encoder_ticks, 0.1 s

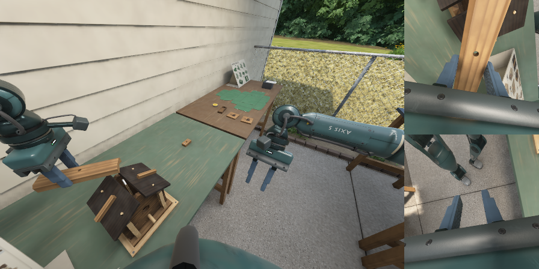R joints 81 60 -83 114 -65 89 -86, 333 -192 224, -38 33 -86, 65 76 0, 34. L joints 78 74 -62 122 -84 106 -28, 360 322 291, 0 0 -100, -97 -23 0, 43. Torso joints 502. Base. Head -5 38. Camera 115 -8 593, 78 -7 -62, -9 -100 0
2964,2736,1103,3348,1313,3056,1072,34,2939,2890,1340,3436,1091,3252,1725,43,502,0,0,2048,1991,2481

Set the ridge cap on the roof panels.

2964,2737,1103,3347,1314,3056,1071,34,2955,2825,1302,3422,1071,3241,1562,33,502,0,0,2048,1991,2481
